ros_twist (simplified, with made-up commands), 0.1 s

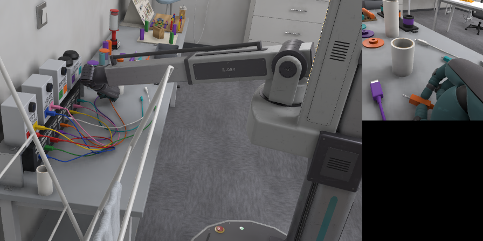R 806 -202 14, 33 -37 -87, -74 -67 1, 0, tips 17 36 104, 20 58 103, 7 32 70, -8 28 65, -17 31 56. Base. Camera 51 1366 874, 22 -85 -48, -95 -30 10

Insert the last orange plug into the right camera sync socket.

twist: {linear: {x: -0.012, y: 0.012, z: 0.019}, angular: {x: 0.00, y: 0.00, z: 0.10}}
gripper: {position: 0.000}
thumb: {thumb_x: 0.000, thumb_y: 0.000, thumb_z: 0.000}
index: {index_x: 0.000, index_y: 0.000, index_z: 0.000}
middle: {middle_x: 0.000, middle_y: 0.000, middle_z: 0.000}
ring: {ring_x: 0.000, ring_y: 0.000, ring_z: 0.000}
little: {little_x: 0.000, little_y: 0.000, little_z: 0.000}
cmd_vel: {linear: {x: 0.000, y: 0.000}, angular: {z: 0.00}}
